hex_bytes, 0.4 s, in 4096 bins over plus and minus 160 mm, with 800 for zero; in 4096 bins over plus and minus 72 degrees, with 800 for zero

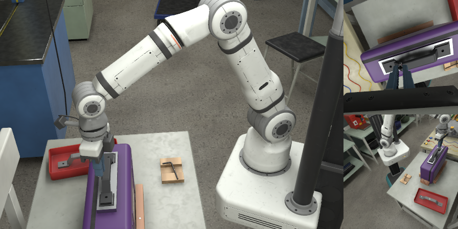R -203 766 814, 0 100 0, 14 0 99, 8. Base. Camera 1793, -1 59 81, 100 2 0

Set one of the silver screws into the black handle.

6F86B494E8047FB709FFF800800800
